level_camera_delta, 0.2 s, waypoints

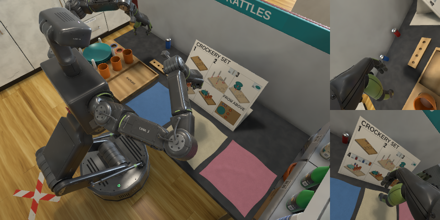R 115 734 635, -1 100 0, 87 0 49, 21, tips 15 29 124, 24 65 125, 7 65 125, -10 40 66, -21 39 59. L -141 757 1085, -20 97 11, -93 -15 -34, 56, tips 15 -12 124, 24 -82 126, 6 -82 125, -10 -40 66, -21 -39 59. Base. Camera 1753, 0 82 57, 100 0 0

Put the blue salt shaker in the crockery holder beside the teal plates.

R500500500500500500499t500500500i500500500m500501499r500500499l500500500 L515506510506519498499t500500500i500500500m500501500r500500500l501500500 B500500500
